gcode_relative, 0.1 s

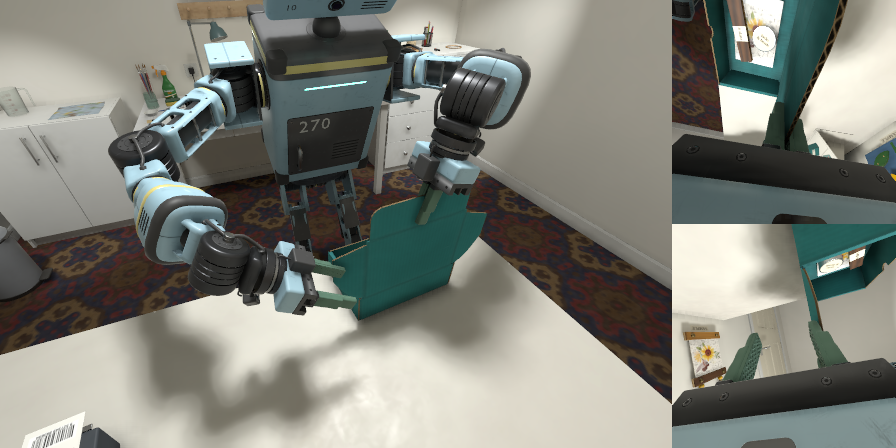R 622 -175 976, 10 85 -51, -99 12 0, 60. L 582 -4 1051, 1 -28 -96, 100 6 0, 2. Base. Camera 954 -303 1391, -74 27 -62, 36 93 -2

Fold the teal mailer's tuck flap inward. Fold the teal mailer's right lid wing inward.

T1 G91 G1 X-10.8 Y7.9 Z-0.5 A3.3 B-0.3 C1.5 S59.9
T2 G91 G1 X0.0 Y0.0 Z0.0 A0.0 B0.0 C0.0 S1.2
